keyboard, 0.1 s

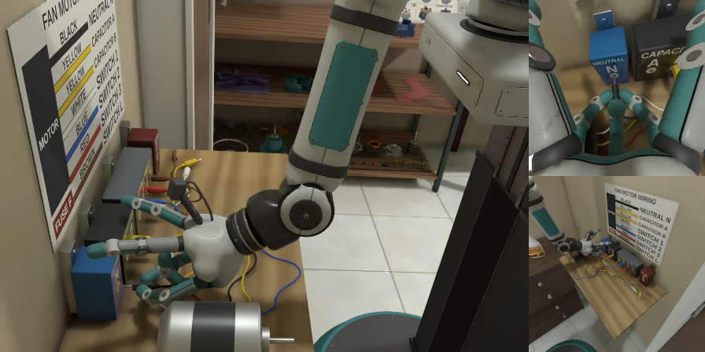R -132 506 510, -83 55 -5, 47 75 46, 84, tips 0 -119 127, 112 -36 129, 7 8 145, 12 -17 93, -13 -4 145. Base. Camera 556, 4 53 85, 100 -7 0

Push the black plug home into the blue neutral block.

> a3 f1 x4
